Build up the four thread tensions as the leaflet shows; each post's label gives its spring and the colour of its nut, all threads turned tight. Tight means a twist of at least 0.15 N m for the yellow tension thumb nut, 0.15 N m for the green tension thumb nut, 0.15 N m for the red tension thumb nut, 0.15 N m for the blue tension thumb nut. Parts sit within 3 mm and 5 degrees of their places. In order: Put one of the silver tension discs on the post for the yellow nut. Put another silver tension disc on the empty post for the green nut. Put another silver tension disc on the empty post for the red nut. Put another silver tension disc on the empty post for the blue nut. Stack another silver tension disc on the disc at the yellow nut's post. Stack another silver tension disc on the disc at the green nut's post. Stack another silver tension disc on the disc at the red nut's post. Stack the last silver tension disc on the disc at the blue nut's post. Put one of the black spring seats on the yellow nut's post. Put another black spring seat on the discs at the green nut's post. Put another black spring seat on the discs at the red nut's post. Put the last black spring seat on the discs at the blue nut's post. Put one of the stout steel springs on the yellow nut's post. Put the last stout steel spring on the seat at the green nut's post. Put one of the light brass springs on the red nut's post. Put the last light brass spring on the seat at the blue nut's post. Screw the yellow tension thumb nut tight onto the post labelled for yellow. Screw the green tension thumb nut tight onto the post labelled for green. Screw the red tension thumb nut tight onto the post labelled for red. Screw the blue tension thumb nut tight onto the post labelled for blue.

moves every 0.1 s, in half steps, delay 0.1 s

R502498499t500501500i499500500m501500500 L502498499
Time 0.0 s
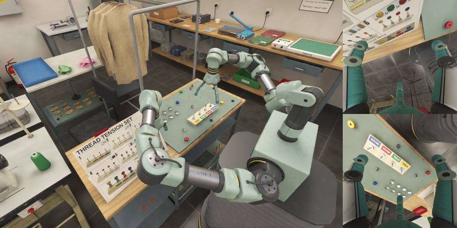C542 R553657472500600500440500420142t500418647i571541647m429541647e618617491 L475665392500600500560500580142t500582647i571459647m429459647e483618323

R502498499500494500500t500509500i492496500m508496500
R502498499500484500500t500512500i490494500m510494500
R501498498500482500500t500511500i491494500m509494500
Rt500508499i491495499m509495499
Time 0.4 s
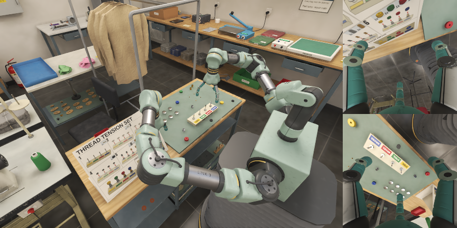C542 R553657472500600500445500417125t500430647i561535647m439535647e618617491 L475665392500600500560500580142t500582647i571459647m429459647e483618323

Rt500506500i491495500m509495500
Rt500505500i491495500m509495500
Rt500506500i490494500m510494500
Rt500507500i490494500m510494500
